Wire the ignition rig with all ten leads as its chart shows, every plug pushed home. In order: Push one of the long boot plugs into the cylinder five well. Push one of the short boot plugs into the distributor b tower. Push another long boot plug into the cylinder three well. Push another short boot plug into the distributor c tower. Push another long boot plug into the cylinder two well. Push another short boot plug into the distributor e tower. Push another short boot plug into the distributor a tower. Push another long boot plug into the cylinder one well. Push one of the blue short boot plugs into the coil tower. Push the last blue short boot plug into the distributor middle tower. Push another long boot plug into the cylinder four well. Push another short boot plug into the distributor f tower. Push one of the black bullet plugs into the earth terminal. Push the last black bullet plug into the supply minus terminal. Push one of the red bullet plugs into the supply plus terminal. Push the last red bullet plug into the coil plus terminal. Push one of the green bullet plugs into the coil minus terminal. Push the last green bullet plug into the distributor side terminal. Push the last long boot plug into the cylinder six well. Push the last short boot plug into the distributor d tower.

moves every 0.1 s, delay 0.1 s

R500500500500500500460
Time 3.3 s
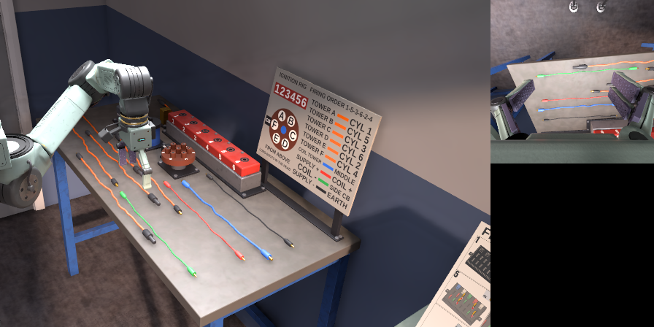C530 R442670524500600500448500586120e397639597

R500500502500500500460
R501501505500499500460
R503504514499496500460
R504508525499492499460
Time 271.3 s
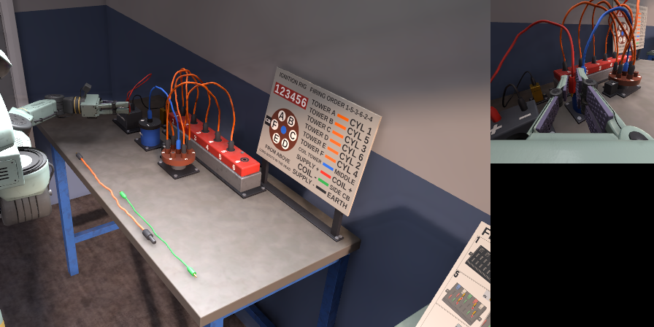C530 R405695684600499507507503400012e342680590

R534502502497501500500
R525501501
R516501501e505497502
R509501501e503498501
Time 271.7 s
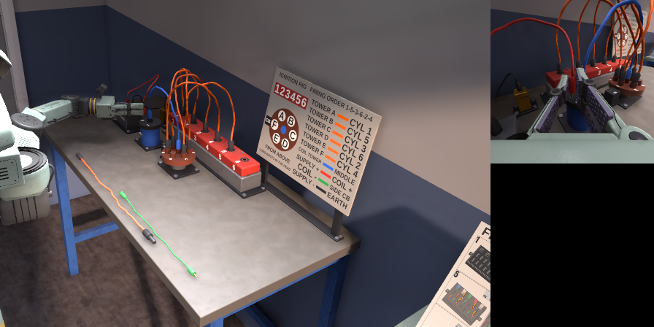C530 R415696684600500506506500400012e346680592

R506500500e502499501
Re501500500
R501499500
hold
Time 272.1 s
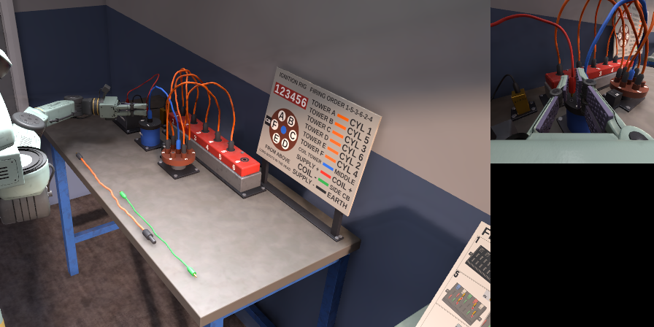C530 R417696684600500506506500400012e347679592

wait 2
R499502501
R499504501
R500506500
R501507500
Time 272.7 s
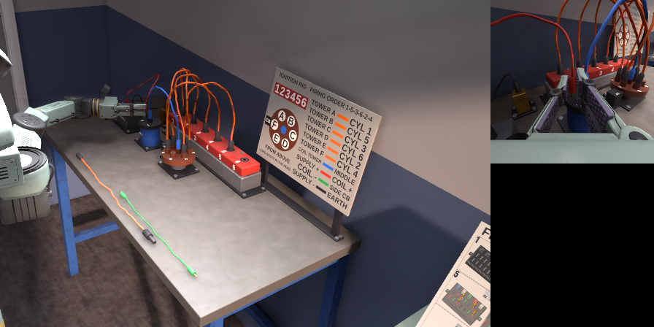C530 R417697685600500506506500400012e347680592

R500508500
R500507500
hold
hold
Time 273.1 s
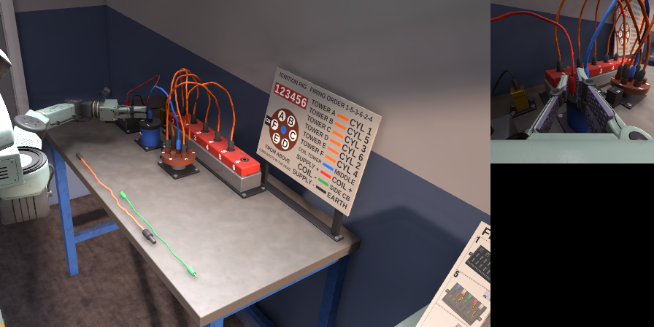C530 R417699685600499506506500400012e348682592

hold
R500507500
R501511500
R501513500
R501515500
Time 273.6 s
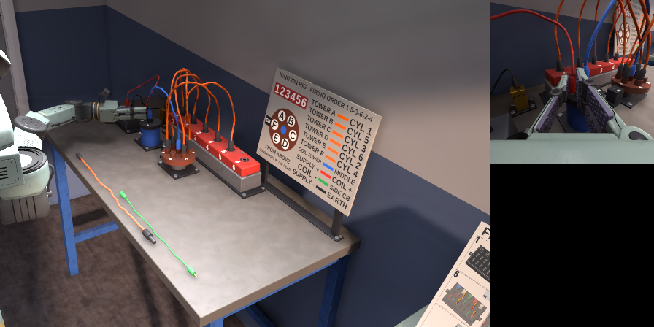C530 R417700685600498506506501400012e348683593

R501515500
hold
R501511500
hold
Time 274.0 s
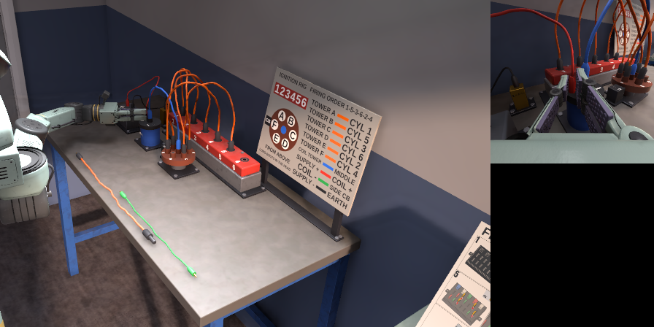C530 R417701685600497506507501400012e349684593

R501510500
R501507500
R501502500
R501500500
R500498500
R500498500
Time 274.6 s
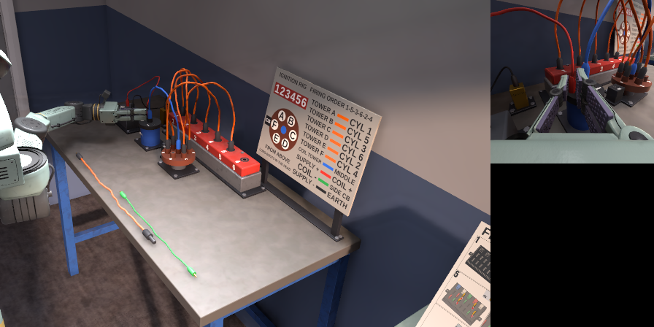C530 R417701685600499506506500400012e348683593

hold
hold
R500499500500500500510
R500499500500500499508
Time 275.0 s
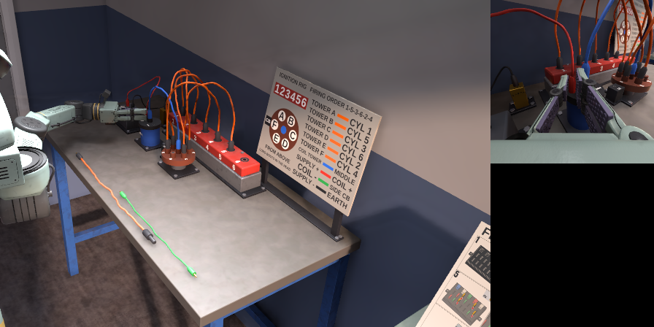C530 R417701685600500506506500400012e348683593

hold
hold
hold
hold
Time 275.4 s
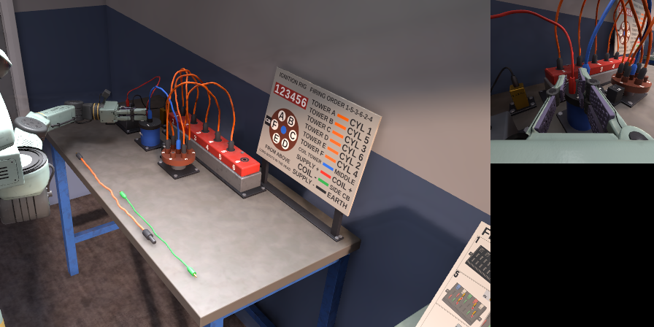C530 R417701685600499506506500400020e348683593

hold
R500501500
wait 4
Re499504500
Re497511499
Re497513499
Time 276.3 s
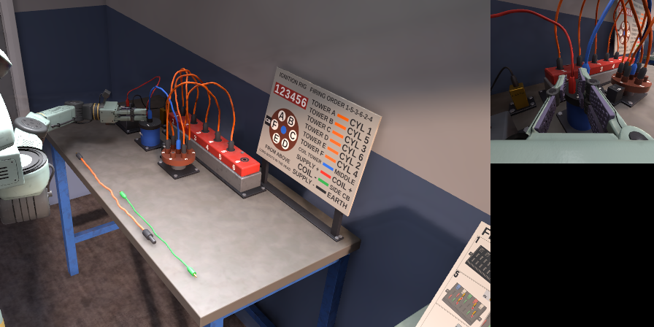C530 R417701685600499506506500400020e348685592

Re497513498
Re498513498
Re499513498
Re501513499
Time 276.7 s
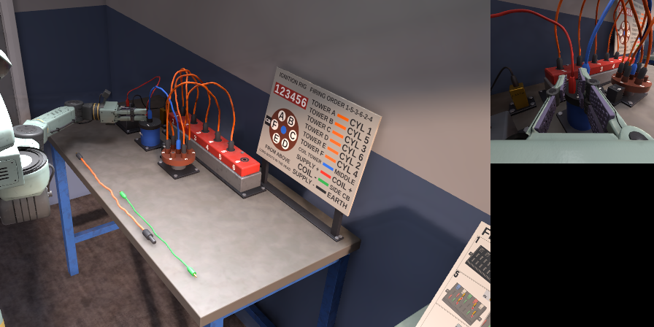C530 R417701685600499506506500400020e347691591

Re501513498
R498498500
R494496499
R482494499
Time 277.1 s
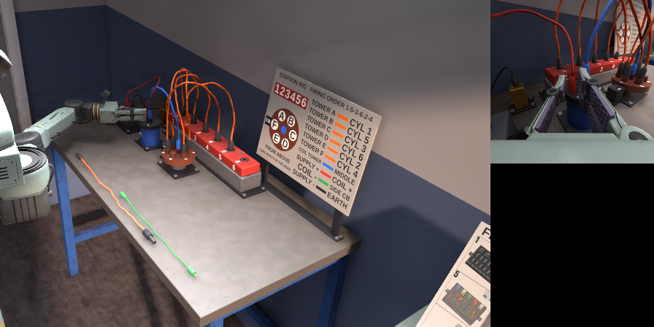C530 R416701685600499506506500400020e347694591

R471495498500500501500
R464496494502502506500
R466495487504505513500
R476494482506509521500
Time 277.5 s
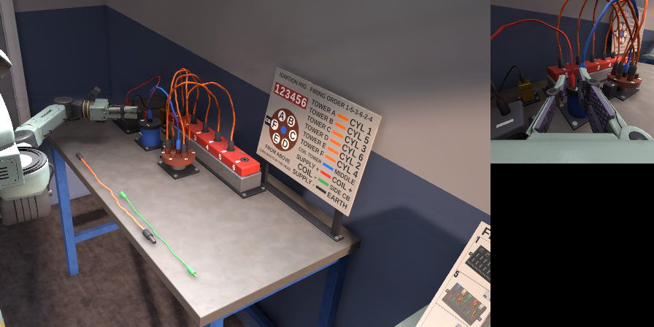C530 R404699682600505504504502400020e340689589

R488495480507513527500
R497495478506515531500
R501495476505516533500
R504496474504516532500
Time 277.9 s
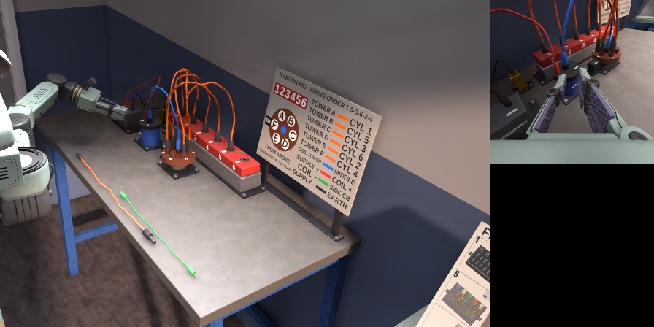C530 R400696674590543489484508402020e343672590

R506496473503515532500
R508497472503515532500
R509497472503515532500
R510498472503515532500
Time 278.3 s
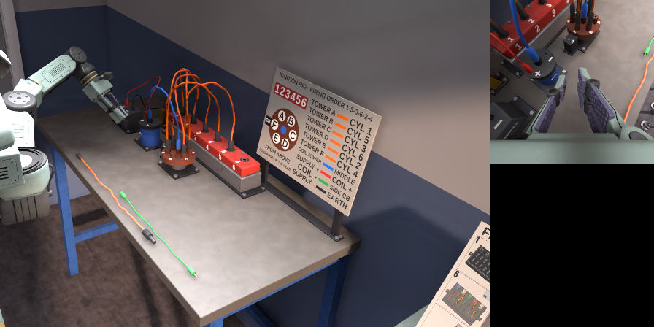C530 R402695663558578476462500408020e349656590

R512497472504515532500
R512498474505514529500
R513498475506514527500
R513500477508514526500e518483496
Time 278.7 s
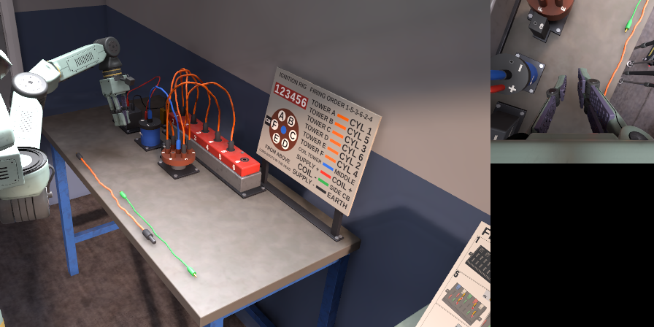C530 R407694651513595473447484417020e359643588

R514500477509513525500e514492499
R516500476512513524500e511494499
R518500475514514523500e511492498
R523501473518515520500e510493498
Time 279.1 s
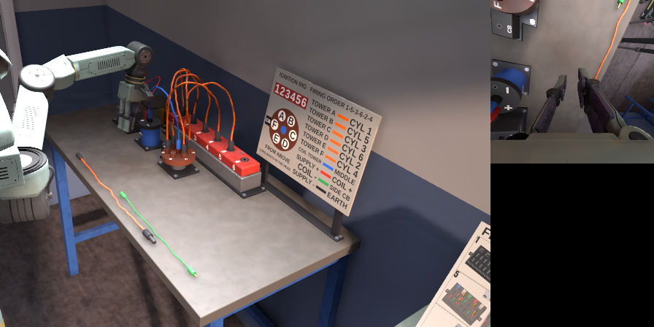C530 R414694642474596489439475425020e364639587

R526502472520514515500e507497499
R529504466518514504500e495502500
R529507461512514492500e481508501
R516510455501514483500e460514499
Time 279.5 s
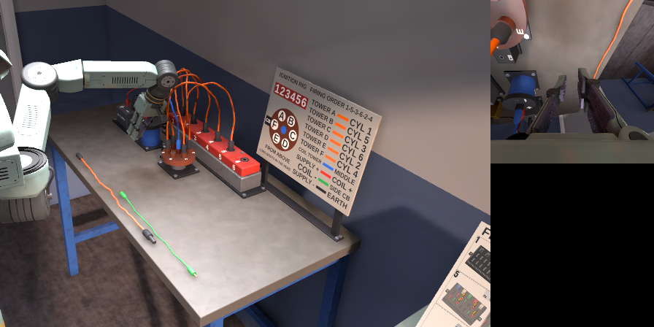C530 R425695629461590521428484433020e362640587

R499513452492512479500e445522496
R485516447486508479500e436527491
R477520445484503482500
R476525449484499488500
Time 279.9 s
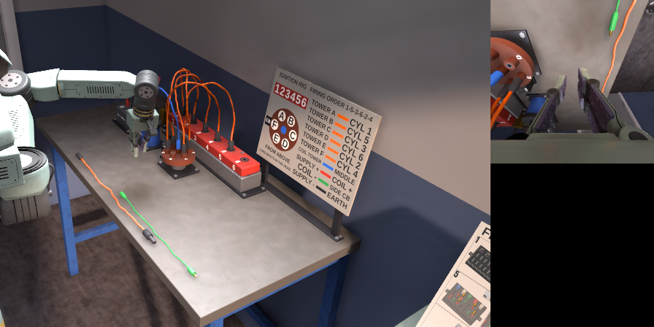C530 R424701608490598516416501445020e338649583

R478529457485496492500
R484528470489496496500
R491523484
R496516493
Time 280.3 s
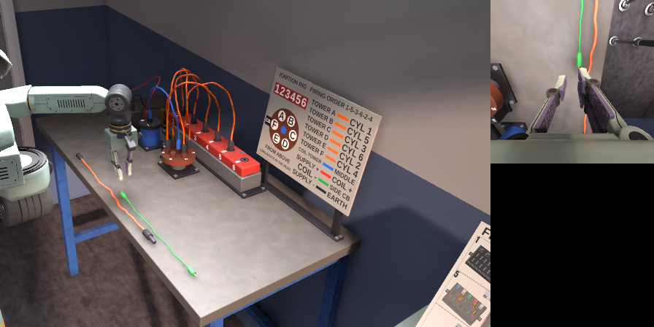C530 R417712592500600501419501442020e327659579

R499511497
hold
hold
hold
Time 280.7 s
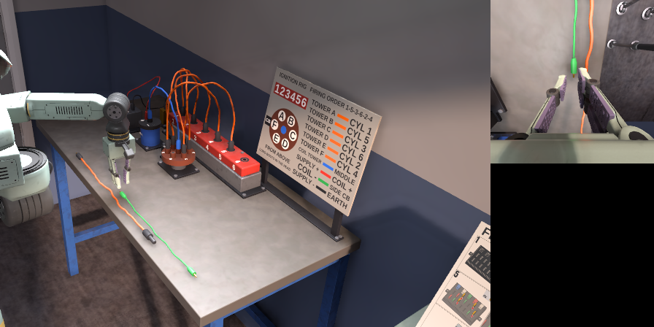C530 R416716591500600500419500442020e327660579

hold
R502506495500499500503
R505512489501499501500
R507517487
R507518488
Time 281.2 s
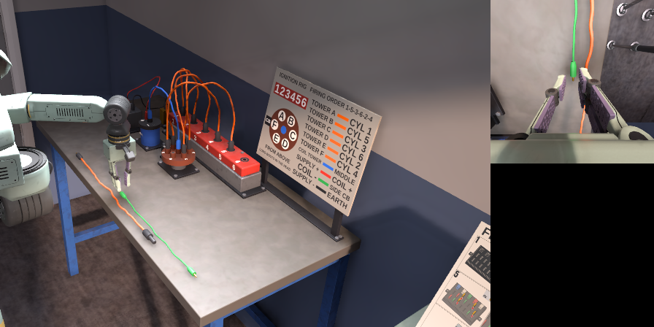C530 R418719588499600501419500441023e329661581

R505515493
R502511496
hold
hold
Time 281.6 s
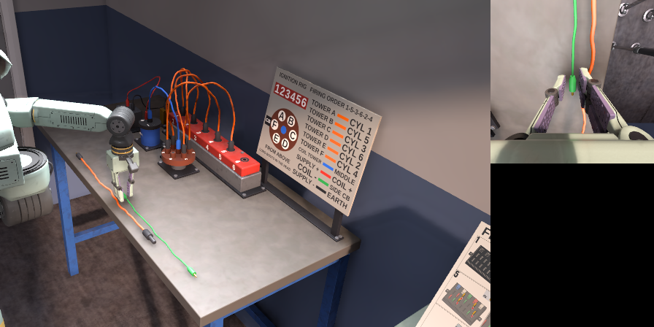C530 R420725586499600501419500441023e330663582

R500500500
hold
R501500500500500500477
hold
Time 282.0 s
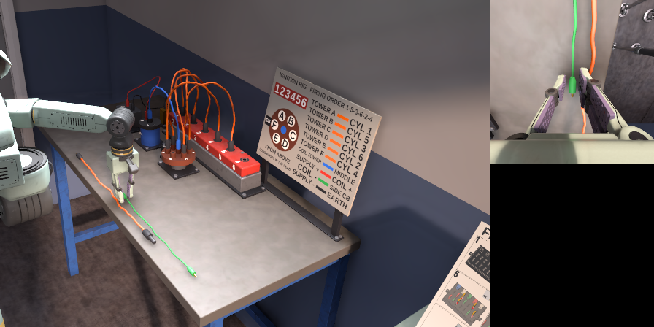C530 R420725586499600501419500441021e330663582

R500500500
hold
hold
hold
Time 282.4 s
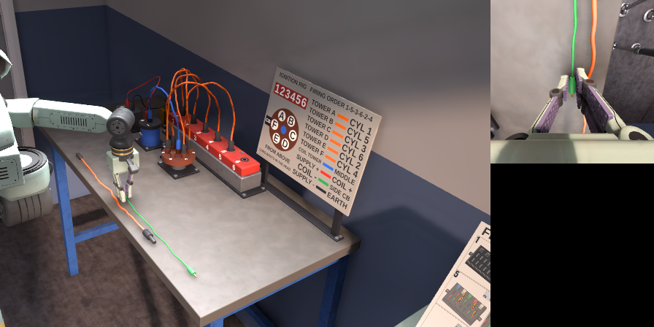C530 R420725586499600501419500441012e330663582

hold
hold
R500497500
R499491500
R497481501
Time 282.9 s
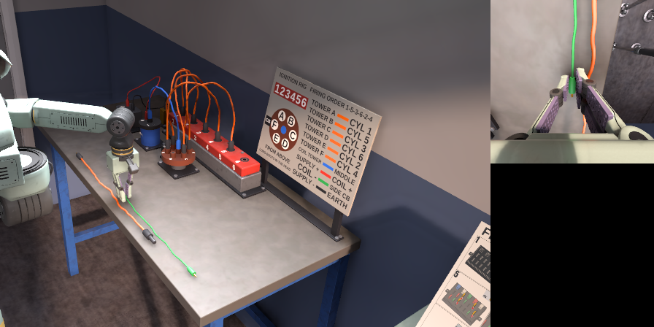C530 R420724586499600501419500441012e330662582

R493471505
R480462514
R468458523
R464460532498499500500
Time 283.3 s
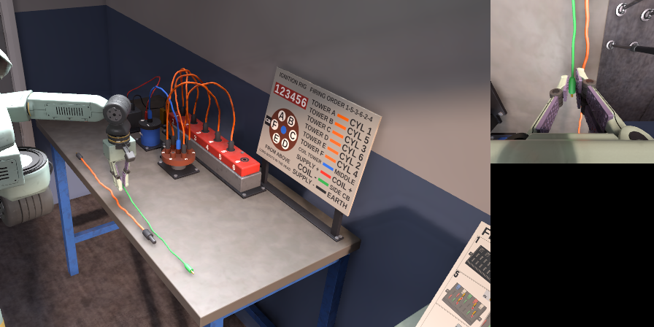C530 R414711589500600501419500441012e323657576

R466464537495498500500
R476473535486496498500e497493495
R486481531477494494500e506494503
R496488528473495491500e514496510
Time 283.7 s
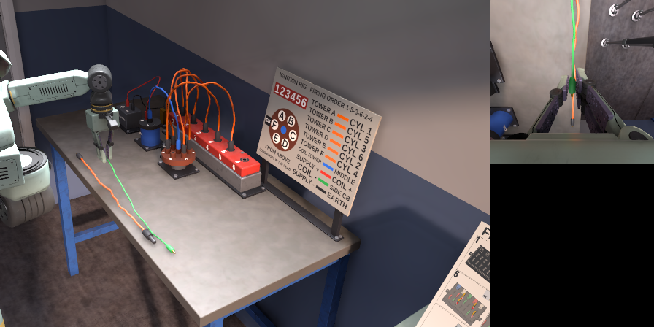C530 R402697603503599487422494438012e321655573

R502492526472496489500e519505516
R507494523473499486500e522510519
R510495523473500483500e525514521
R514496522475501481500e527516521
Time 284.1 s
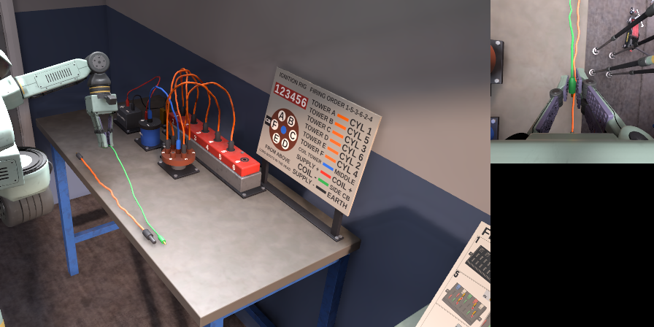C530 R403693614522584450422484440012e330658581

R517496522477501480500e530524522
R520497522479500479500e531532521
R523499522481499479500e534525519
R529500523485495479500e531523515
